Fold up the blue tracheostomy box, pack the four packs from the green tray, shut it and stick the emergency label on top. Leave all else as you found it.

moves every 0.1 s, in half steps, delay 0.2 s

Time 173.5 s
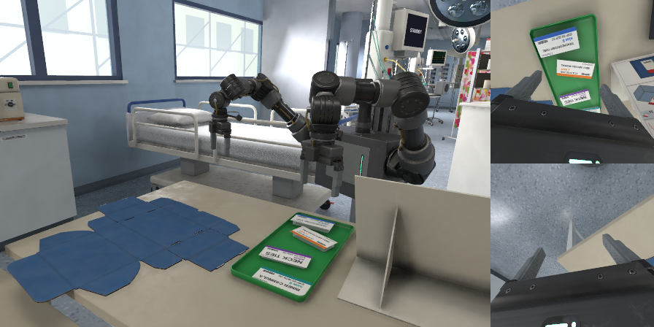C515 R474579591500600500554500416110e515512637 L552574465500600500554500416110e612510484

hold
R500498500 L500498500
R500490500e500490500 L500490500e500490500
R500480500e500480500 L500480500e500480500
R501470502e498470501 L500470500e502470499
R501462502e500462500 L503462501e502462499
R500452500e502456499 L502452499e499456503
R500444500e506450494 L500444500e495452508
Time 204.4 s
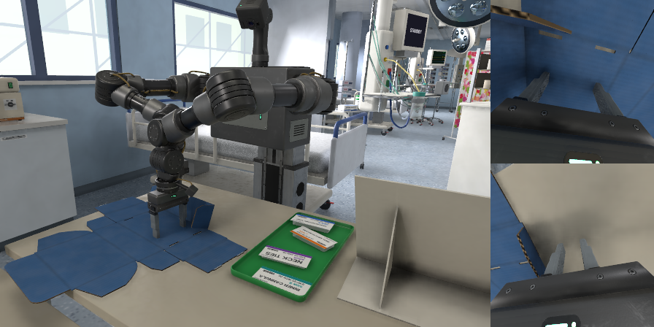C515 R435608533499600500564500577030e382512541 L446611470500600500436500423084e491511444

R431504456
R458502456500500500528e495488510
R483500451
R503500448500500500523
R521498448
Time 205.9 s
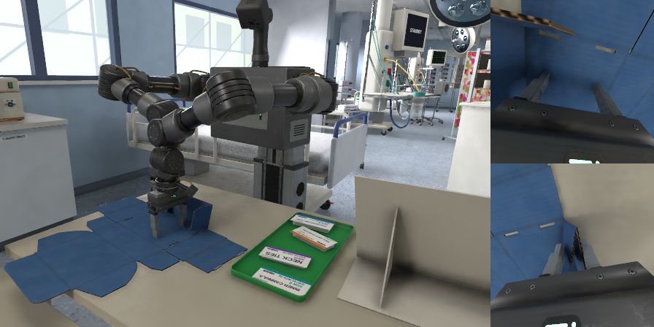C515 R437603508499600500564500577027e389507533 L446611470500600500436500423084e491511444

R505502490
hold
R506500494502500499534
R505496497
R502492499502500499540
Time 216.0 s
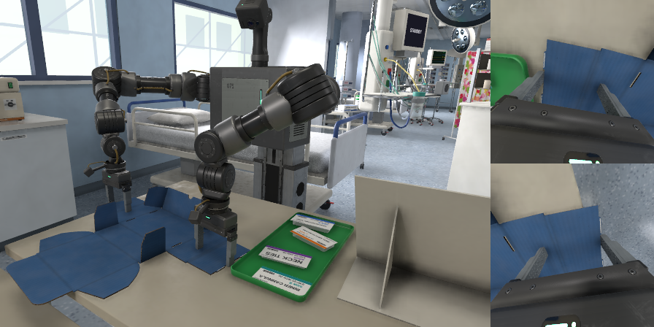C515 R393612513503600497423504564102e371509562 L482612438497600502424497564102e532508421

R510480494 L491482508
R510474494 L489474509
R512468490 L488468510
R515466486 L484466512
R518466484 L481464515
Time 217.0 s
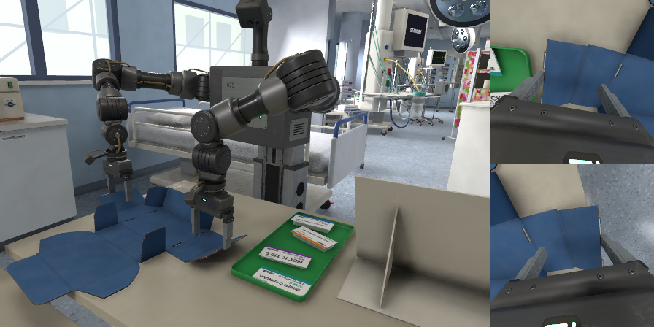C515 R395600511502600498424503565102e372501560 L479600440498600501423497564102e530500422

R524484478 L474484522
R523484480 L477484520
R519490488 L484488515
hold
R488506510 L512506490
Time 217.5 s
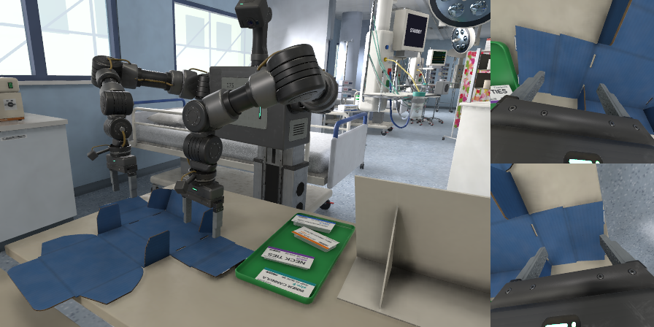C515 R402596505504600497423505564100e374499556 L472596446496600503424495564100e525498424

R468514525 L532514475
R457518537 L544518465
R458510534502500499474 L540512462500500500474e544502486
R473482506505500497500e501482509 L504482469e512482500
R491452470509500496460 L460452478499500498460
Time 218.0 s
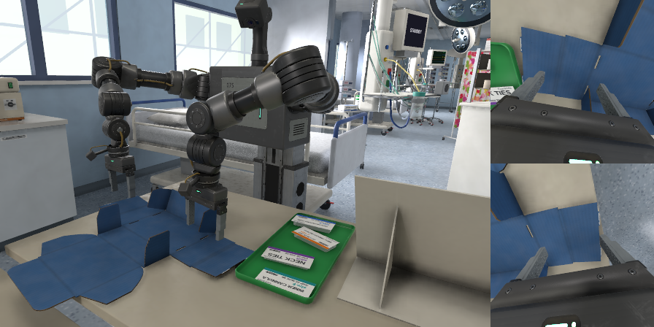C515 R398597508504600496423505564100e372500560 L476597443496600503424495564100e530499422

R509444440513500494460 L422450486498500497463
R521458429515500493460 L406472487497500495460
R528470421515500493460 L397492488
R528478418515500493460 L394498487496500498500
R529480420515498493461 L397500488496500498500
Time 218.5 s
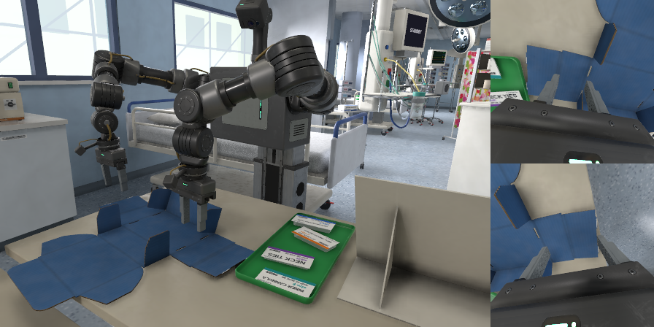C515 R396589501508600504424503564083e377494552 L466590437498600502423497564042e522494426

R529482427513498494500 L405500489
R521488448508500497500 L436500493
R509496480 L475500497
hold
hold
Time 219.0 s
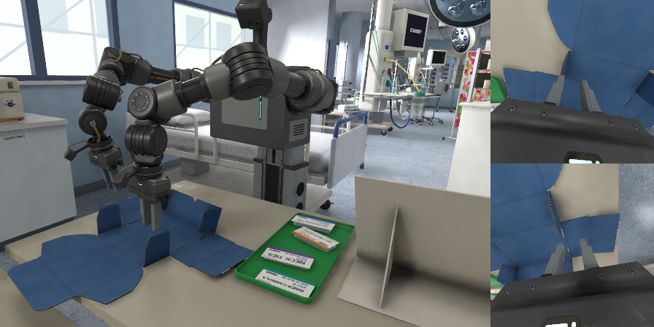C515 R403584483513598516423500564030e393494530 L443590434500600501424499565030e500497438

hold
hold
hold
L513508482
L526518469
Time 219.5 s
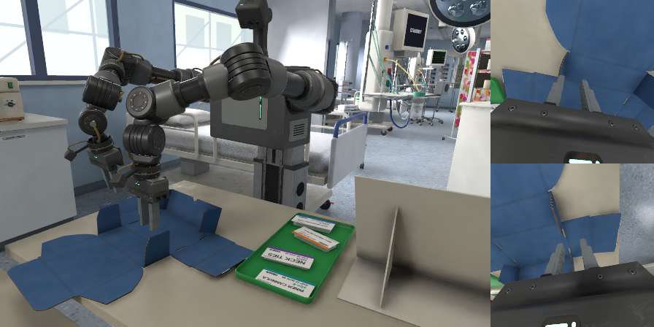C515 R403584483513598516424500564030e394494530 L443590434499600500424499564030e500497439

L526536469499502498500
L514550484
L503558493
L501556497
L500536500
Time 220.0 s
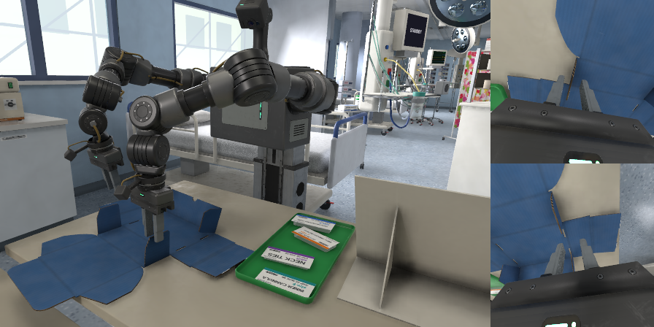C515 R403584483513598516424500564030e394494530 L447596429500600500424500565030e502501436

hold
L500500500
L501500502500500500469
hold
L500500500
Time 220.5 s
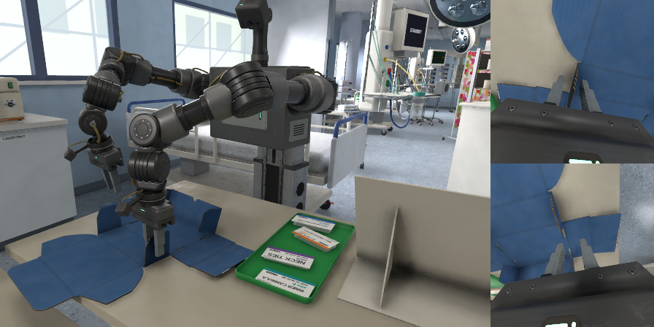C515 R403584483513598516424500564030e394494530 L447604429500600500424500565030e501506436

hold
hold
hold
L498498501
L493498507
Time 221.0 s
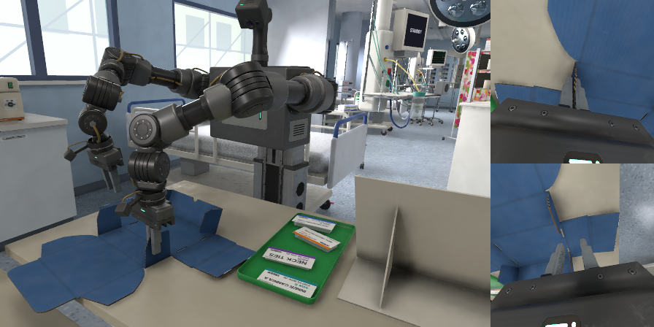C515 R403584483513598516424500564030e394494530 L446604429500600500424500565002e501506436

L487498513
L480500520
L475500521
L477500520e477498520
L484500515
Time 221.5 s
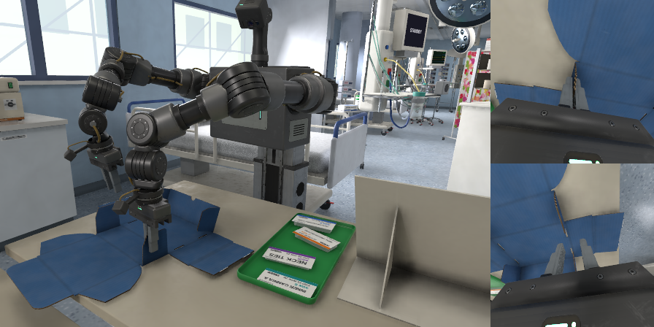C515 R403584483513598516424500564030e394494530 L444604432500600500424500565002e499507438

L492498510
L496498505
hold
hold
L500500500
hold
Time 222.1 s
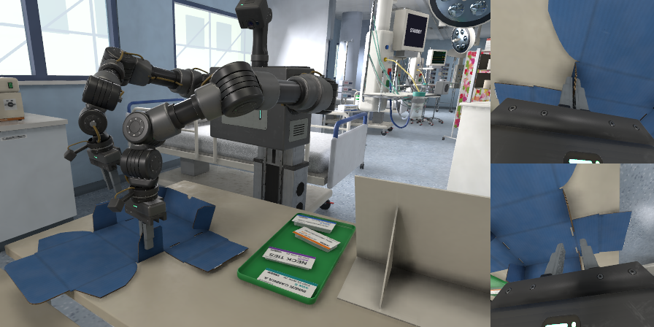C515 R403584483513598516424500564030e394494530 L440604434500600500424500565002e495507441

hold
hold
L503498501
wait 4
L502494503488500510500
L507488507477500520500
L509484511470500527500
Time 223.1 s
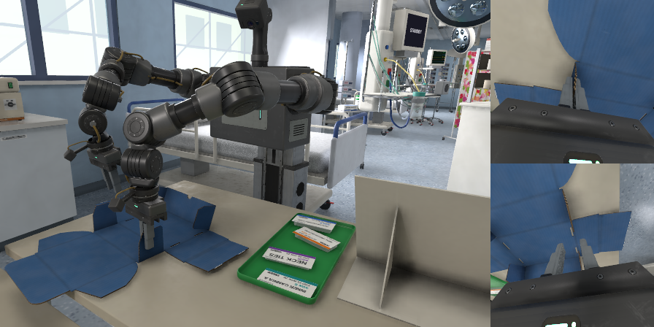C515 R403584483513598516424500564030e394494530 L441604434500600500424500565002e496506441

L510484512470502527500
L508486512470502527500
L509488511470502527500
L510490512468500528500
L513492513468500528500
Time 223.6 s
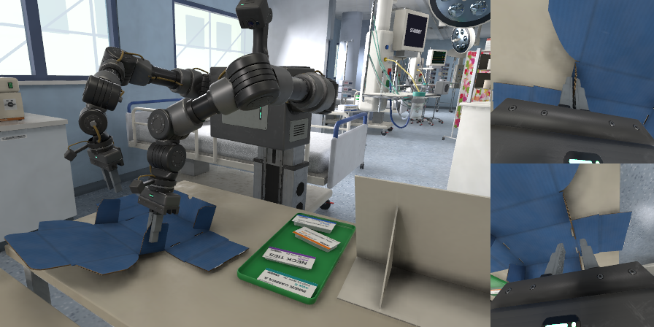C515 R403584483513598516424500564030e394494530 L443600437481595477424500565002e504502434

L513492513467500526500e478504514
L514494515467500526500e465510523
L514496515467500526500e456518531
R500504500 L512498516470500524500e445526540
R503518501 L506498510479502516500e457520533
